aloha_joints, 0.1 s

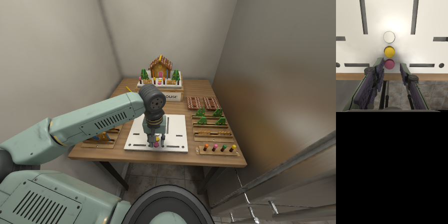R joints -81 100 72 138 70 94 123, 523 50 54, 0 0 -100, -4 -100 0, 35. Torso joints 619. Base. Head 0 43. Camera 239 0 504, 73 0 -68, 0 -100 0
[-1.413, 1.751, 1.258, 2.415, 1.216, 1.641, 2.143, 0.29, 0.619, 0.000, 0.000, 0.000, 0.000, 0.751]

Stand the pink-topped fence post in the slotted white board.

[-1.323, 1.815, 1.213, 2.408, 1.141, 1.621, 2.044, 0.25, 0.618, 0.000, 0.000, 0.000, -0.001, 0.751]
